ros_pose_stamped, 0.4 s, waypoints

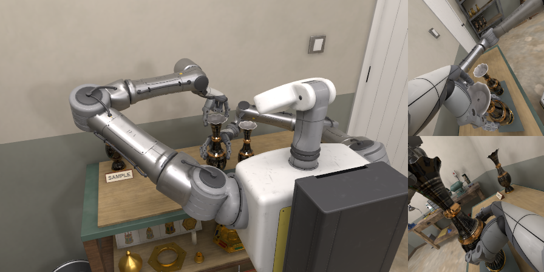R 535 62 922, -87 32 -37, 35 94 0, 74, tips 11 5 134, 27 93 135, 7 98 135, -11 46 60. L 528 63 1084, 1 1 -100, -30 95 1, 47, tips 11 -7 134, 17 -93 136, 7 -48 68, -11 -45 61. Base. Camera -467 382 1593, 85 -23 -48, -27 -96 -3
right_pose: {position: {x: 0.5345, y: 0.0618, z: 0.9224}, orientation: {x: -0.146, y: -0.816, z: -0.098, w: 0.551}}
right_gripper: {position: 0.0740}
right_thumb: {thumb_x: 0.0112, thumb_y: 0.0052, thumb_z: 0.1337}
right_index: {index_x: 0.0268, index_y: 0.0932, index_z: 0.1353}
right_middle: {middle_x: 0.0072, middle_y: 0.0976, middle_z: 0.1353}
right_ring: {ring_x: -0.0108, ring_y: 0.0464, ring_z: 0.0600}
left_pose: {position: {x: 0.5278, y: 0.0634, z: 1.0842}, orientation: {x: -0.154, y: 0.988, z: 0.006, w: 0.006}}
left_gripper: {position: 0.0474}
left_thumb: {thumb_x: 0.0115, thumb_y: -0.0072, thumb_z: 0.1338}
left_index: {index_x: 0.0172, index_y: -0.0935, index_z: 0.1355}
left_middle: {middle_x: 0.0072, middle_y: -0.0481, middle_z: 0.0682}
left_ring: {ring_x: -0.0106, ring_y: -0.0454, ring_z: 0.0611}
base: {forward: 0.0000, left: 0.0000, turn_left: 0.000}

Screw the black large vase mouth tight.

right_pose: {position: {x: 0.5345, y: 0.0616, z: 0.9179}, orientation: {x: -0.145, y: -0.816, z: -0.098, w: 0.551}}
right_gripper: {position: 0.0595}
right_thumb: {thumb_x: 0.0143, thumb_y: 0.0298, thumb_z: 0.1326}
right_index: {index_x: 0.0249, index_y: 0.0799, index_z: 0.1346}
right_middle: {middle_x: 0.0056, middle_y: 0.0853, middle_z: 0.1342}
right_ring: {ring_x: -0.0108, ring_y: 0.0456, ring_z: 0.0606}
left_pose: {position: {x: 0.5288, y: 0.0639, z: 1.0834}, orientation: {x: 0.283, y: 0.959, z: 0.001, w: 0.000}}
left_gripper: {position: 0.0324}
left_thumb: {thumb_x: 0.0114, thumb_y: -0.0225, thumb_z: 0.1330}
left_index: {index_x: 0.0177, index_y: -0.0785, index_z: 0.1354}
left_middle: {middle_x: 0.0072, middle_y: -0.0477, middle_z: 0.0685}
left_ring: {ring_x: -0.0116, ring_y: -0.0463, ring_z: 0.0602}
base: {forward: 0.0001, left: 0.0000, turn_left: 0.000}
